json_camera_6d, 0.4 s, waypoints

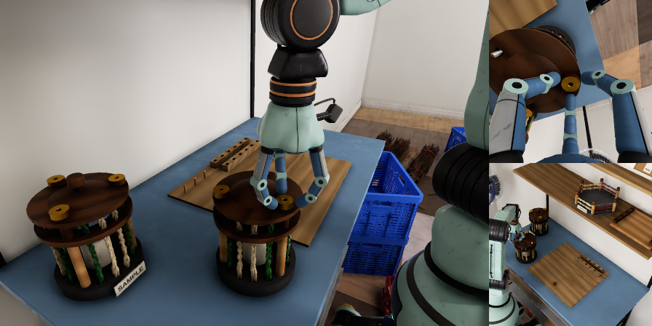R 63 49 459, 0 89 47, 9 46 -88, 34, tips 0 -25 146, 22 12 147, -21 12 147. Base. Camera 1258, 0 -88 -47
{"arm": {"position": [0.063, 0.049, 0.459], "rotation": [0.996, -0.045, 0.075, 0.088, 0.463, -0.882], "gripper": 0.034, "thumb": [0.000, -0.025, 0.146], "index": [0.022, 0.012, 0.147], "middle": [-0.021, 0.012, 0.147]}, "base": [0.000, 0.000, 0.000]}

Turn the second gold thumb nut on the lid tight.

{"arm": {"position": [0.063, 0.052, 0.461], "rotation": [0.504, -0.406, 0.762, 0.864, 0.231, -0.448], "gripper": 0.026, "thumb": [0.000, -0.020, 0.146], "index": [0.017, 0.009, 0.147], "middle": [-0.017, 0.010, 0.147]}, "base": [0.000, 0.000, -0.001]}
